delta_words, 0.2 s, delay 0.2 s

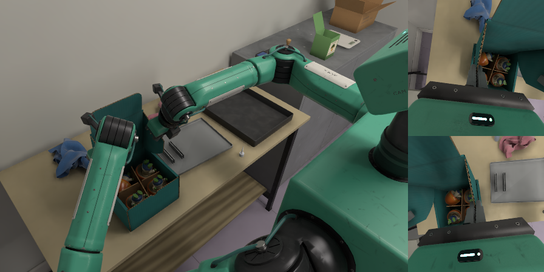R -116 655 708, -33 88 34, 72 1 70, 3. L -247 654 584, -32 88 35, 73 0 68, 3. Base. Camera 906, 3 68 74, 100 -4 0

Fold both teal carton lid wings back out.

R left 13 up 9 away 13 tipnear 5 ccw 1 tipright 4 open 2 L left 11 up 9 away 13 tipnear 5 tipright 5 open 2 B500500500
